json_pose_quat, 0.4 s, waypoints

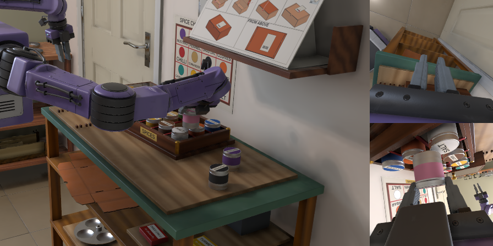R 559 -306 987, 29 75 -59, -93 37 1, 49. L 479 395 1004, 19 7 -98, 98 8 20, 18. Base. Camera -349 -1414 1466, 59 73 -35, 79 -61 5
{"right": {"position": [0.559, -0.306, 0.987], "rotation": [0.372, -0.501, 0.738, 0.258], "gripper": 0.049}, "left": {"position": [0.479, 0.395, 1.004], "rotation": [0.048, 0.670, 0.735, 0.093], "gripper": 0.018}, "base": [0.000, 0.000, 0.000]}

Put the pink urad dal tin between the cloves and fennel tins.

{"right": {"position": [0.657, -0.224, 0.977], "rotation": [0.392, -0.456, 0.765, 0.231], "gripper": 0.040}, "base": [0.000, 0.000, 0.001]}
